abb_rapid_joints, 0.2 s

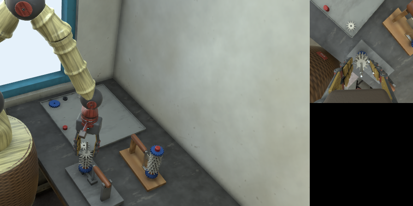R joints 25 -1 34 122 0 25 -73, 361 -154 155, -1 1 -100, 74 -67 -1, 59. Torso joints 290. Base. Camera -174 -1085 1295, 53 58 -62, 81 -56 17
MoveAbsJ [25.3,-1.2,33.9,122.2,0.5,25.5,-73.4], vmax, fine, tool0;
g_MoveTo 59.4;
Set_torso [289.6];
Set_base [0.0,0.0,0.0];

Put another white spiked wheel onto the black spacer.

g_MoveTo 64.5;
